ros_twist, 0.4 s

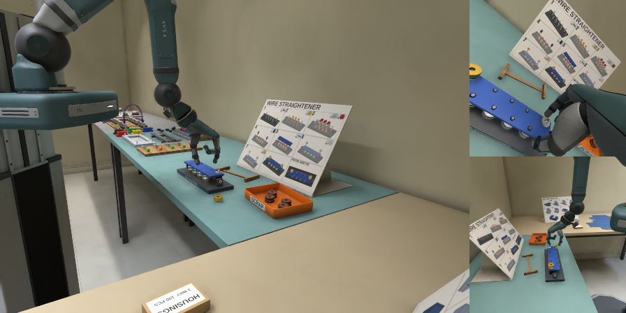R 405 212 92, 0 0 -100, 87 48 0, 26, tips 15 19 124, 15 75 126, 6 44 75. Base. Camera 631 -689 331, -14 96 -24, 99 15 0

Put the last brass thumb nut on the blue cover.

twist: {linear: {x: 0.102, y: -0.190, z: -0.012}, angular: {x: -0.01, y: 0.00, z: -0.54}}
gripper: {position: 0.026}
thumb: {thumb_x: 0.000, thumb_y: 0.000, thumb_z: 0.000}
index: {index_x: 0.000, index_y: 0.000, index_z: 0.000}
middle: {middle_x: 0.000, middle_y: 0.000, middle_z: 0.000}
cmd_vel: {linear: {x: 0.000, y: 0.000}, angular: {z: 0.000}}
